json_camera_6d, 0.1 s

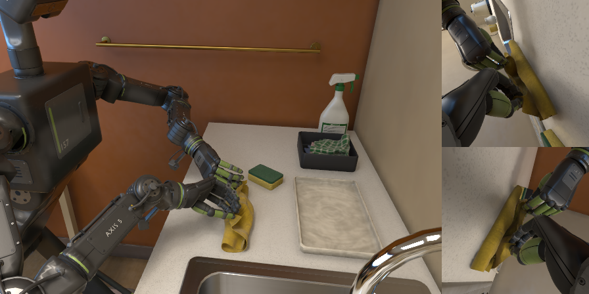R 24 162 797, 86 52 4, 23 -44 87, 0, tips 16 45 122, 22 57 125, 4 55 125, -13 52 122, -28 54 109. L 41 101 914, 88 43 17, 5 -46 89, 0, tips 17 -44 122, 23 -57 126, 5 -53 124, -12 -50 121, -28 -52 109. Base. Camera 1483, 0 -89 -46
{"right": {"position": [0.024, 0.162, 0.797], "rotation": [-0.463, 0.733, 0.499, 0.229, -0.444, 0.866], "gripper": 0.000, "thumb": [0.016, 0.045, 0.122], "index": [0.022, 0.057, 0.125], "middle": [0.004, 0.055, 0.125], "ring": [-0.013, 0.052, 0.122], "little": [-0.028, 0.054, 0.109]}, "left": {"position": [0.041, 0.101, 0.914], "rotation": [-0.464, 0.775, 0.430, 0.054, -0.460, 0.887], "gripper": 0.000, "thumb": [0.017, -0.044, 0.122], "index": [0.023, -0.057, 0.126], "middle": [0.005, -0.053, 0.124], "ring": [-0.012, -0.050, 0.121], "little": [-0.028, -0.052, 0.109]}, "base": [0.000, 0.000, 0.000]}

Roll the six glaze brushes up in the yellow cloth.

{"right": {"position": [0.016, 0.164, 0.799], "rotation": [-0.440, 0.747, 0.498, 0.229, -0.442, 0.867], "gripper": 0.000, "thumb": [0.016, 0.047, 0.121], "index": [0.021, 0.053, 0.124], "middle": [0.004, 0.055, 0.125], "ring": [-0.013, 0.052, 0.122], "little": [-0.028, 0.055, 0.109]}, "left": {"position": [0.032, 0.103, 0.917], "rotation": [-0.441, 0.789, 0.428, 0.054, -0.453, 0.890], "gripper": 0.000, "thumb": [0.018, -0.060, 0.115], "index": [0.020, -0.042, 0.120], "middle": [0.005, -0.051, 0.122], "ring": [-0.012, -0.050, 0.121], "little": [-0.028, -0.052, 0.109]}, "base": [0.000, 0.000, 0.000]}
